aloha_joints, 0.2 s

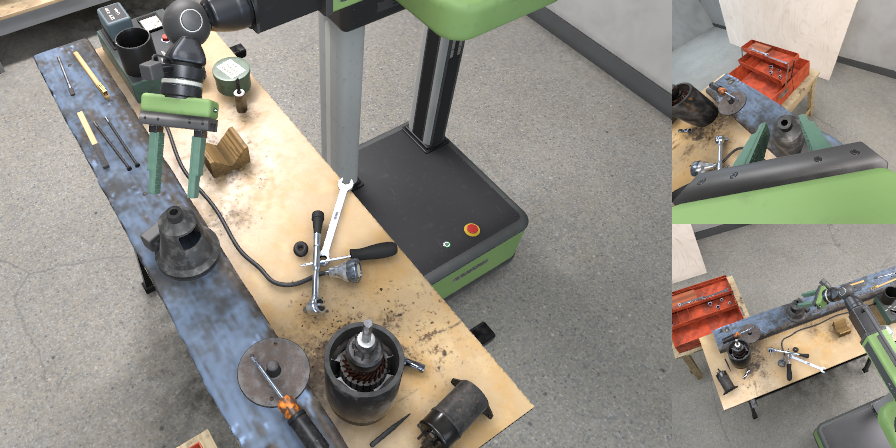R joints 89 105 40 -60 121, 202 -750 190, 56 -49 -67, -66 -75 0, 52. Torso joints 662. Camera 842 -859 916, -49 32 -81, 54 84 0
[1.557, 0.105, 0.692, -1.052, 2.115, 0.47, 0.662]

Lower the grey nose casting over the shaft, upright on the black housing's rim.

[1.557, 0.105, 0.692, -1.052, 2.115, 0.47, 0.658]
